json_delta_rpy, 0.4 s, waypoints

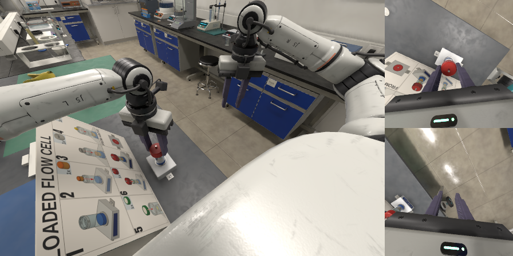R 390 -419 982, 0 0 -100, -63 -78 0, 41. L 421 -110 912, 0 0 -100, -80 -59 0, 47. Base. Camera 134 -47 1308, 54 -40 -74, -60 -80 0

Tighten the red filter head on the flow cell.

{"right": {"position": {"x": 0.2, "y": 0.2, "z": 0.2}}, "left": {"rotation": {"roll": 0.0, "pitch": 0.0, "yaw": 3.0}, "grip": 0.44}, "base": {"forward": 0.0, "left": 0.1, "turn_left": 0.0}}
